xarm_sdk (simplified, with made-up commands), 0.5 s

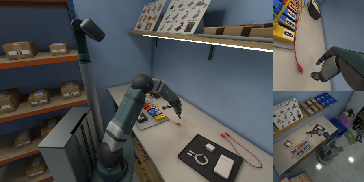R 477 473 93, 34 -10 -94, 27 96 0, 17, tips 15 25 124, 15 69 125, 6 44 75. Base. Camera 219 -406 742, -8 89 -45, 100 7 -3
arm.set_servo_cartesian([476.6, 473.1, 92.9, -180.0, 20.8, 164.3])
arm.set_gripper_position(148)
arm.move_thumb(14.8, 24.7, 124.3)
arm.move_index(15.1, 68.6, 125.2)
arm.move_middle(6.3, 44.1, 74.6)
base.move(0.0, 0.0, 0.0)

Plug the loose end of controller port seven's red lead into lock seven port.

arm.set_servo_cartesian([481.6, 471.4, 54.7, -179.1, 23.1, 167.0])
arm.set_gripper_position(145)
arm.move_thumb(15.0, 24.6, 124.3)
arm.move_index(15.0, 68.9, 125.2)
arm.move_middle(6.2, 44.0, 74.4)
base.move(-0.1, 0.0, 0.0)
